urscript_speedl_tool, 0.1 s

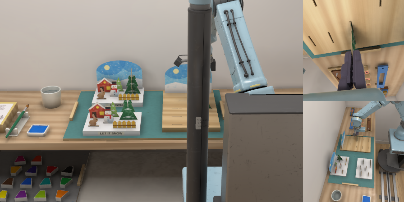R 171 724 1689, 1 100 0, 1 0 100, 1. Camera 846, -1 42 91, 100 2 0

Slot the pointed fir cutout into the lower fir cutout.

speedl(in_tool([0.047, -0.023, -0.112, 0.01, 0.00, -0.26]), a=5)
rq_move(255)
